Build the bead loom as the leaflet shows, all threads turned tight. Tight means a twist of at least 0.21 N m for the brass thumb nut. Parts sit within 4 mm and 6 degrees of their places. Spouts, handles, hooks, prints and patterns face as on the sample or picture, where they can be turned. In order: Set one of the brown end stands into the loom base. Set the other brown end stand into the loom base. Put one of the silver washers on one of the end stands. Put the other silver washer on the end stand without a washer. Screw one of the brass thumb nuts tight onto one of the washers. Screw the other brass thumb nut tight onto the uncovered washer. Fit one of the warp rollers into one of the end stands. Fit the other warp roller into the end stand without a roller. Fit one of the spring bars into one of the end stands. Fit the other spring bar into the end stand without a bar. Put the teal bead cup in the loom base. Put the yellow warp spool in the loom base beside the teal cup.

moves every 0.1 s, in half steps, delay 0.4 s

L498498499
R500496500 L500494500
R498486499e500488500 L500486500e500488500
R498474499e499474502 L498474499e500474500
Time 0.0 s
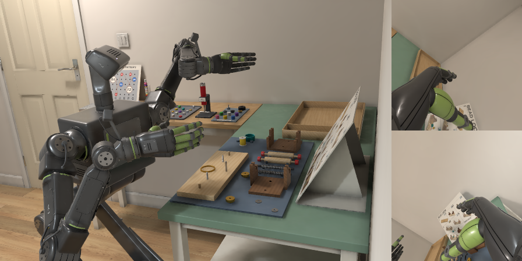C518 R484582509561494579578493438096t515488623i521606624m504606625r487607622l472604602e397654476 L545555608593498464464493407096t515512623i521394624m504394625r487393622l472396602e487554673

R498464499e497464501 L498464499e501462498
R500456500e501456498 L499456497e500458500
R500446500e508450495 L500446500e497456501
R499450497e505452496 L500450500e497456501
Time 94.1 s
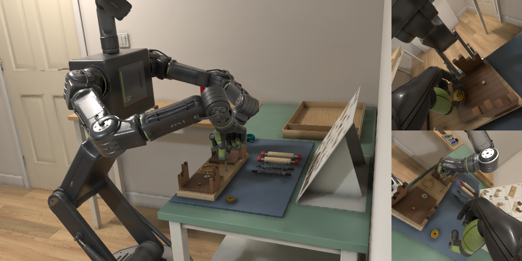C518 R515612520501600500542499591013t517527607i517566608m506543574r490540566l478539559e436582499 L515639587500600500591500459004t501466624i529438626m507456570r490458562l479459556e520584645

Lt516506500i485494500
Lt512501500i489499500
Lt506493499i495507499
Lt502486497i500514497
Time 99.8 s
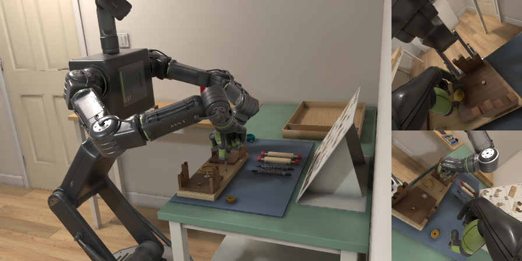C518 R515612520501600500542499591013t517527607i517566608m506543574r490540566l478539559e436582499 L515639587500600500591500459004t502466623i528439626m507456570r490458562l479459556e520584645

Lt512508500i489493500
Lt515507500i485494500
Lt512502499i488498499
Lt507495499i494505499
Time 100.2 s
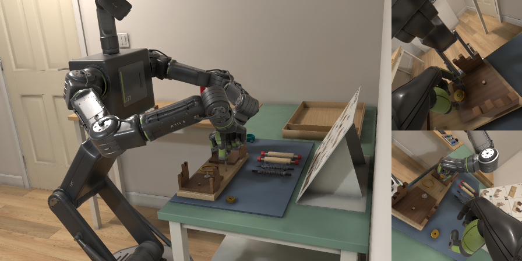C518 R515612520501600500542499591013t517527607i517566608m506543574r490540566l478539559e436582499 L515639587500600500591500459008t499469624i531437626m507456570r490458562l479459556e520584645

Lt503487498i499512498
Lt502485497i502516497
Lt498487497
Li503515496
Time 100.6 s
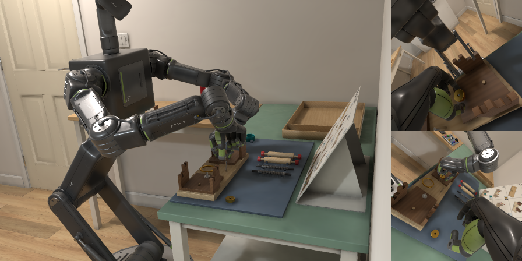C518 R515612520501600500542499591013t517527607i517566608m506543574r490540566l478539559e436582499 L515639587500600500591500459017t515475624i516431625m507456570r490458562l479459556e520584645

Lt497487497i504515496
Lt497486497i505515496
Lt497485497i505516496
Lt497484497
Lt499484497i502517495
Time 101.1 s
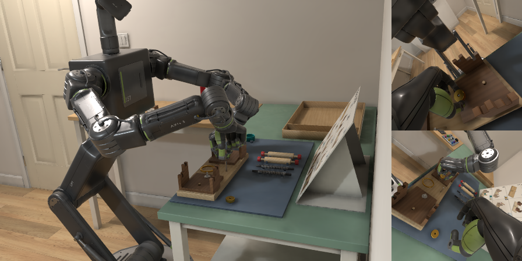C518 R515612520501600500542499591013t517527607i517566608m506543574r490540566l478539559e436582499 L515639587500600500591500459011t515471624i516434626m507456570r490458562l479459556e520584645

Lt500484497i500517495
Lt502484497i499517495
Lt496499500i503503500
Lt495502500i504500500
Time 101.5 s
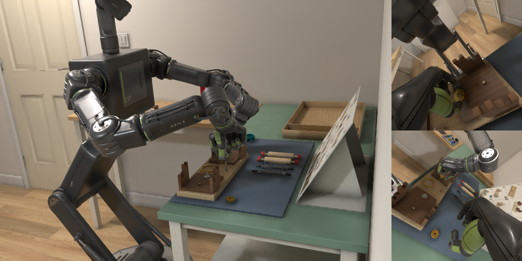C518 R515612520501600500542499591013t517527607i517566608m506543574r490540566l478539559e436582499 L515639587500600500591500459009t508469624i523435626m507456570r490458562l479459556e520584645

Lt497503500i503498499
Lt501506500i498496499
Lt509508500i491493500
Lt515508500i486493500
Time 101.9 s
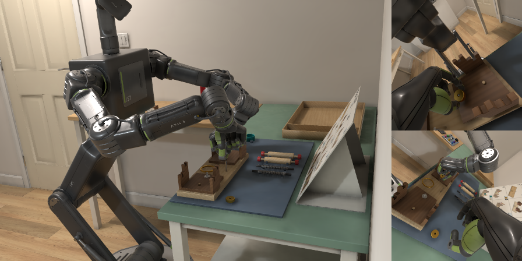C518 R515612520501600500542499591013t517527607i517566608m506543574r490540566l478539559e436582499 L515639587500600500591500459004t502466624i529439626m507456570r490458562l479459556e520584645

L498498503t514505500i486495500
Lt509498499i492502499
Lt504490498i497510498
Lt502485497i501516497
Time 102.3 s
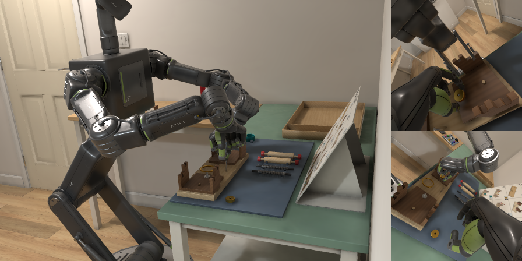C518 R515612520501600500542499591013t517527607i517566608m506543574r490540566l478539559e436582499 L515639587500600500591500459011t502471624i528435626m507456570r490458562l479459556e520584645

Lt498486497i502515497
hold
Lt497487497i503514496
Lt497486497i504515496
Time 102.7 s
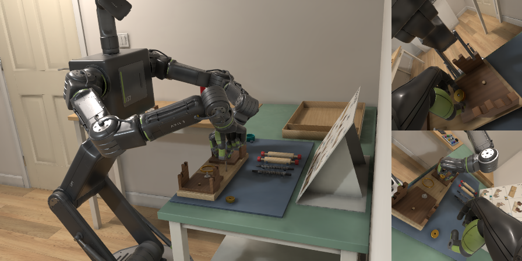C518 R515612520501600500542499591013t517527607i517566608m506543574r490540566l478539559e436582499 L515639587500600500591500459013t516473623i515433625m507456570r490458562l479459556e520584645

Lt497485497i505515496
Lt497484497i505516496
Lt498484497i504516496
Lt499483497i501517496
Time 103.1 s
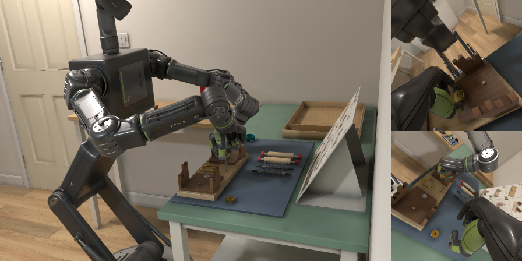C518 R515612520501600500542499591013t517527607i517566608m506543574r490540566l478539559e436582499 L515639587500600500591500459011t514471624i516435626m507456570r490458562l479459556e520584645

hold
Lt497498500i503503499
Lt496501500i504500499
Lt495502500i504499499
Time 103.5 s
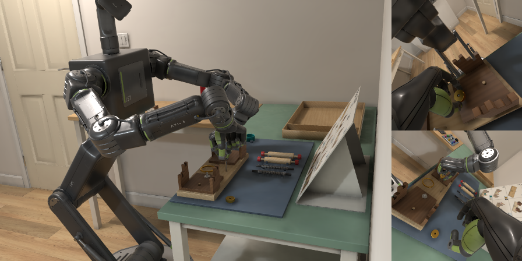C518 R515612520501600500542499591013t517527607i517566608m506543574r490540566l478539559e436582499 L515639587500600500591500459008t507469624i525437626m507456570r490458562l479459556e520584645

Lt499504500i501497500
Lt505507500i494494500
Lt513508500i488493500
Lt516506500i485494500
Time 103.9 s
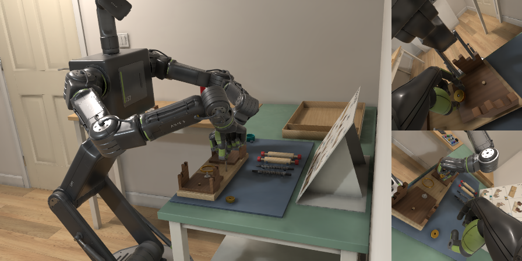C518 R515612520501600500542499591013t517527607i517566608m506543574r490540566l478539559e436582499 L515639587500600500591500459005t501467624i530439626m507456570r490458562l479459556e520584645

Lt512501500i490499500
Lt506493499i495507499
Lt502487497i500514497
Lt501485497i501516497
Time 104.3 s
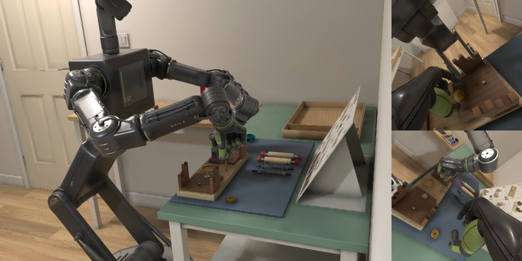C518 R515612520501600500542499591013t517527607i517566608m506543574r490540566l478539559e436582499 L515639587500600500591500459014t505473624i526433626m507456570r490458562l479459556e520584645

Lt497487497i502515497
Lt497487497i503514497
Lt496486497i504514496
Lt497485496i505515495
